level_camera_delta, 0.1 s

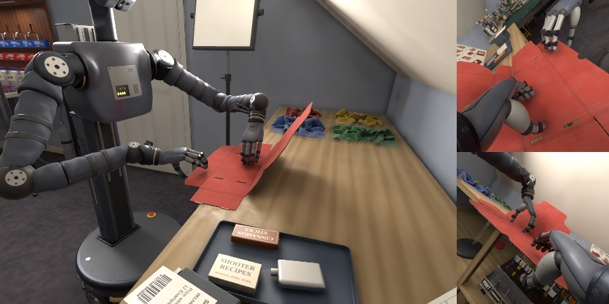R -115 416 822, 64 77 6, 76 -64 7, 68, tips 15 6 124, 21 88 126, 4 88 125, -12 88 121, -28 91 109. L 77 400 901, 1 100 0, 31 0 95, 62, tips 15 -8 125, 21 -84 125, 4 -85 125, -12 -86 121, -27 -88 109. Base. Camera 1177, 0 39 92, 100 0 0

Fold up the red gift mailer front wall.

R503501499500500500501t500500500i500500500m500501500r500500500l500500500 L500511501504500499502t500499500i500497500m499498501r500500500 B500500500
